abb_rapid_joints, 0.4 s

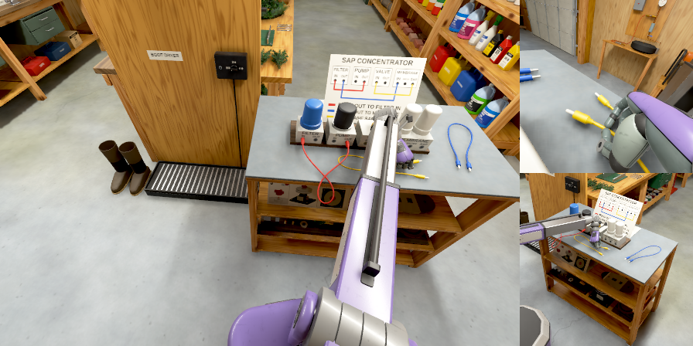R joints 34 85 293 -40 -103 148, 580 -536 867, 2 -41 -91, -100 -5 0, 0, tips 18 38 104, 20 54 103, 7 32 75, -8 29 68, -16 30 59. Torso joints 607. Base. Camera 33 157 1583, 64 -11 -76, -16 -99 0
MoveAbsJ [34.4,85.4,292.7,-39.6,-102.9,148.2], vmax, fine, tool0;
g_MoveTo 0.0;
Set_thumb [17.6,38.3,103.9];
Set_index [19.6,53.6,102.9];
Set_middle [6.6,32.1,75.0];
Set_ring [-8.2,28.7,68.5];
Set_little [-16.3,30.3,58.8];
Set_torso [606.5];
Set_base [0.0,0.0,0.0];

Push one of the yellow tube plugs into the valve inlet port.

MoveAbsJ [34.4,84.8,292.3,-39.4,-102.0,148.5], vmax, fine, tool0;
Set_thumb [17.6,34.4,104.0];
Set_index [18.6,60.6,104.0];
Set_middle [6.6,33.5,78.8];
Set_ring [-8.1,28.1,70.7];
Set_little [-16.6,31.2,62.4];
